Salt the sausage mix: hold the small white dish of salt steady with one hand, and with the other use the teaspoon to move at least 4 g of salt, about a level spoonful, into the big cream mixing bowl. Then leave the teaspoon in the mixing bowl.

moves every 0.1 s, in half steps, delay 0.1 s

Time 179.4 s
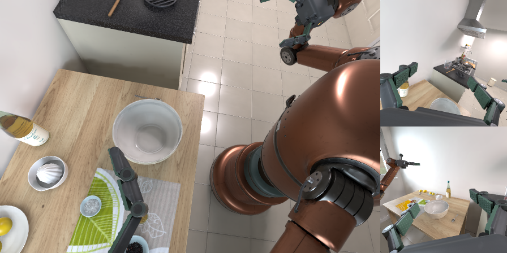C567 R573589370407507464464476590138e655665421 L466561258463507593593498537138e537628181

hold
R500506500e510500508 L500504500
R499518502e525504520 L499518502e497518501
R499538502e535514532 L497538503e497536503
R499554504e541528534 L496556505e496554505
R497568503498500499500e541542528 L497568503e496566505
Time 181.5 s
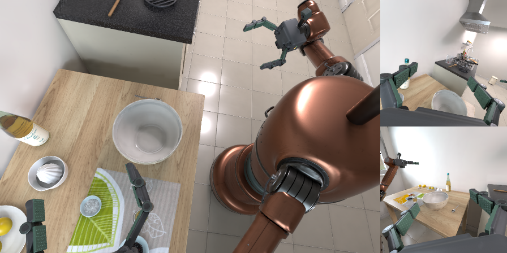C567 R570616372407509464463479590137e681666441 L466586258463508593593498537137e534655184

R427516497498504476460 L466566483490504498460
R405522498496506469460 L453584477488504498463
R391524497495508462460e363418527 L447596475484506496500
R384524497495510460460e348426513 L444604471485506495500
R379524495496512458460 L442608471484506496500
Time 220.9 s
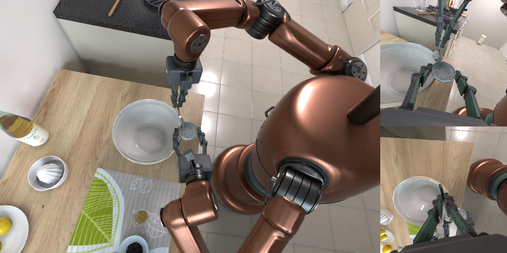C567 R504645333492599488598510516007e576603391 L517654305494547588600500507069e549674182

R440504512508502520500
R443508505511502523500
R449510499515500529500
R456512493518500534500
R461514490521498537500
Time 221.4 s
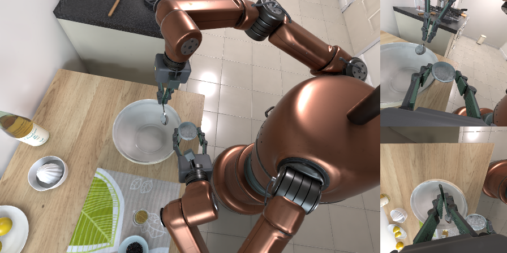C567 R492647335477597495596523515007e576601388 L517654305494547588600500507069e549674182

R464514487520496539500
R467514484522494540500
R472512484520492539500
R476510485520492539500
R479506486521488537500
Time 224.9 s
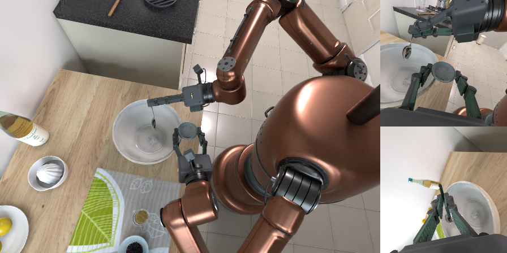C567 R490641329412547504543576549007e587590402 L517654305494547588600500507069e549675182

R577480498470514477500
R583488494474514478500
R584500490477512481500
R579508486482510485500e511492510
R562522486487508489500e505496504
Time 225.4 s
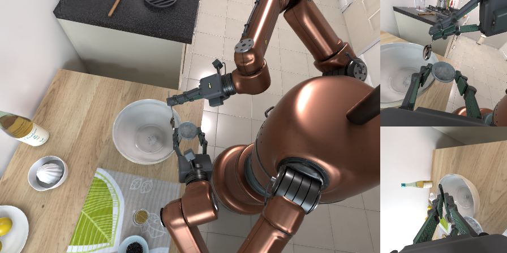C567 R507639327420560501558576530007e591589407 L517654305494547588600500507069e549675182

R543528488
R522530493
R508528496
R502524501
R500522500
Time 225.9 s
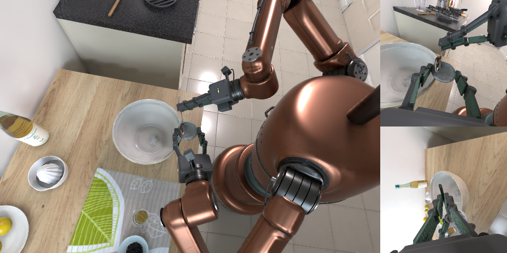C567 R512645326422562501560575526007e590590407 L517654305494547588600500507069e549674182

R504520501498500499500
R506520502497500497500
R512514502496502492500
R515510501498504487500
R517506500501506479500
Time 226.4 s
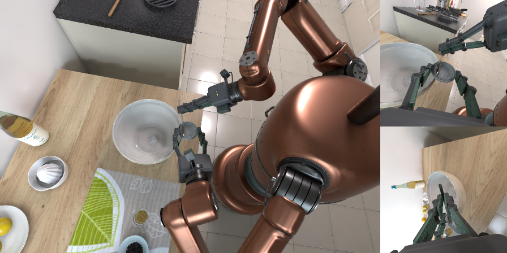C567 R513649326424565500563573525007e590592408 L517654305494547588600500507069e549674182

R517504500503508474500
R516502502503508469500
R518502502501510467500
R516502502500510464500
R513500500501510462500
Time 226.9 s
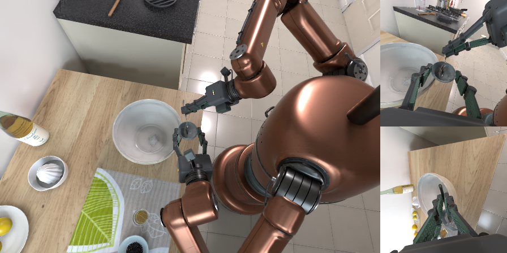C567 R517649326441580506580557521007e587591403 L517654305494547588600500507069e549674182

R511500500501510462500
R507500498502510460500
R506500500500510460500
R504500501500510460500
R502500501500510460500
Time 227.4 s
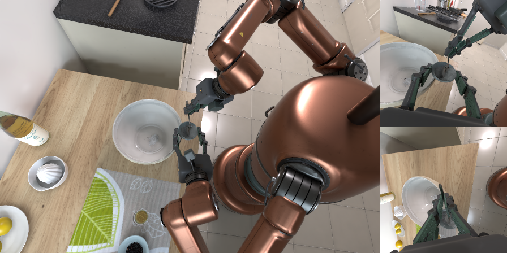C567 R518649326468594509594531514007e582592396 L517654305494547588600500507069e549674182

R502500501502508460500
R500500500502508460500
R500500500502508460500
R498500499502510460500
R498498499499510461500e477504434
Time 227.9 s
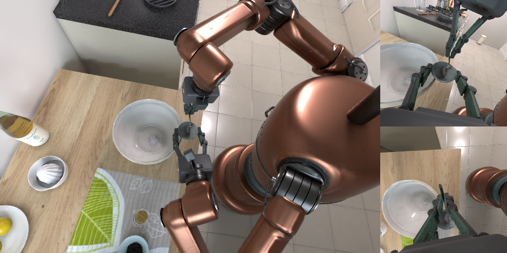C567 R518650326499599510600500508007e576595384 L517654305494547588600500507069e549674182

R496498499495508462500
R495496502491506465500e484508445
R495498502486504469500e484512456
R493498502484504475500
R493498502480502484500
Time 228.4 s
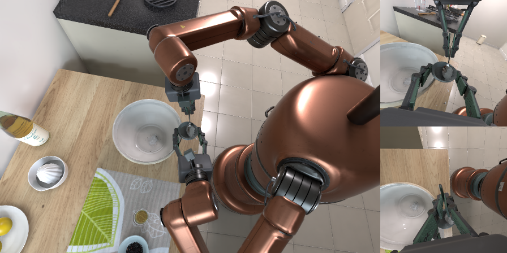C567 R517649326525597502597475504007e572597373 L517654305494547588600500507069e549675182

R493496502479502493500
R495498502482500498500
R497496501487500500500
hold
hold
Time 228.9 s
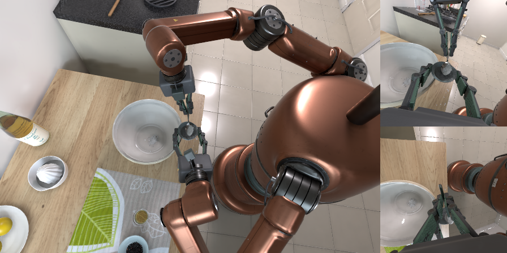C567 R516649326528596491596473507007e572600375 L517654305494547588600500507069e549675182

R501500498498500499500
hold
hold
hold
hold
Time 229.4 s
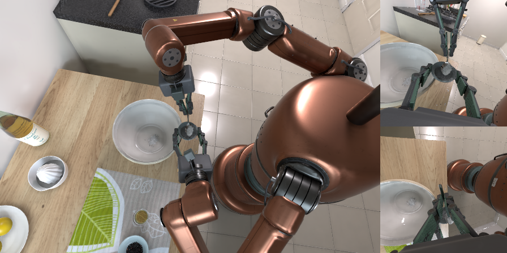C567 R516649326528595490596472507007e572601375 L517654305494547588600500507069e549675182

hold
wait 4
R496494505501500503500
R491490507502500507500
R478484513502502513500
R468484518501502520500
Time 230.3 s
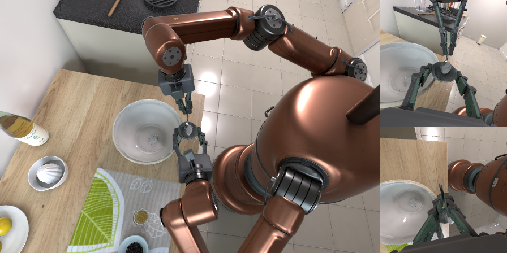C567 R514648327525596491597475507007e572599375 L517654305494547588600500507069e549675182

R457484525502504524500
R449488529502504529500
R445492529502504530500
R443498528504504531500
R443502522507504532500
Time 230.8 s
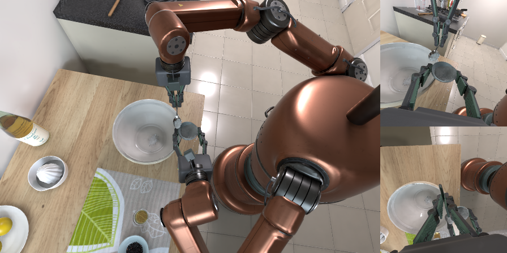C567 R504646333506600492600494504007e574596380 L517654305494547588600500507069e549675182

R445504516511504534500
R451506506515502535500
R457508502517500536500
R462512493521498537500
R464512487523498538500e513468498
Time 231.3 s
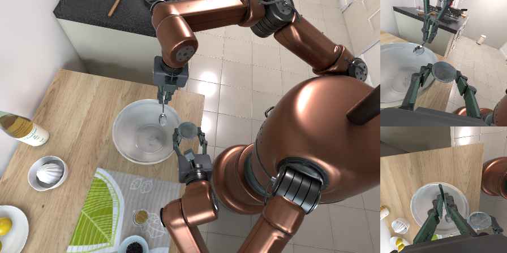C567 R493647335481598504598519503007e577592382 L517654305494547588600500507069e549675182

R467512484524496539500e511462487
R471512485525496537500e509466482
R474512484525494537500
R478510486525492537500
R479508486526488535500
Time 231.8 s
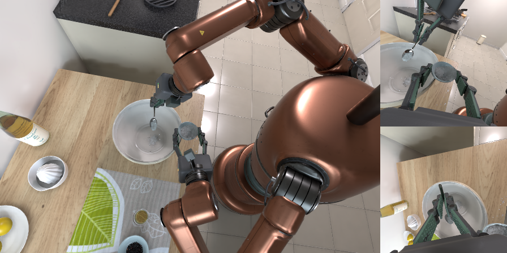C567 R486651331455587520589544513007e578585378 L517654305494547588600500507069e549675182

R484502486526486535500
R488502487525484532500
R488500487525480530500
R490498488525480530500
R491498488527480531500
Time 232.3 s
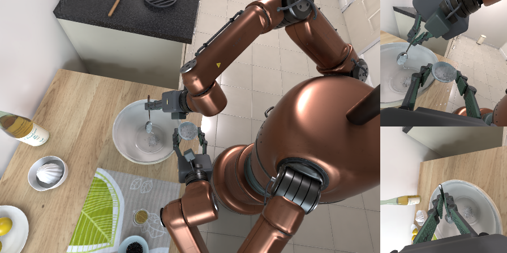C567 R483651329433568528574559533007e580579374 L517654305494547588600500507069e549675182

R494498487527480531500
R494500487528480529500
R494500487528478529500
R496500488526480528500e502486465
R498500489522482527500e500492466
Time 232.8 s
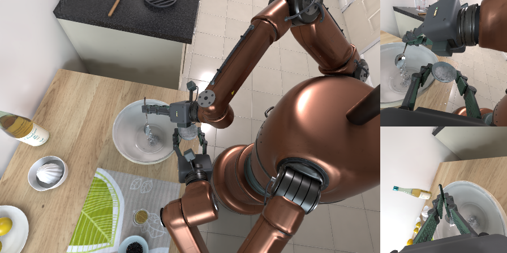C567 R481651326415545528553564556007e581576368 L517654305494547588600500507069e549675182

R500498489518486521500e499494468
R500500494510492512500
R501498498506496506500
hold
hold
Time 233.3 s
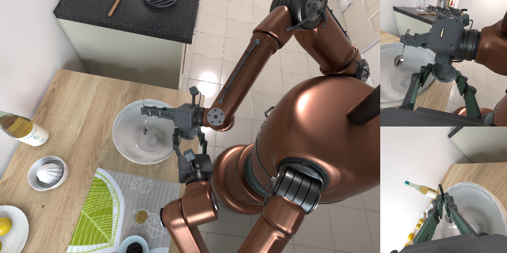C567 R481651325410534525542564564007e581575364 L517654305494547588600500507069e549674182

hold
R500500500
hold
hold
hold
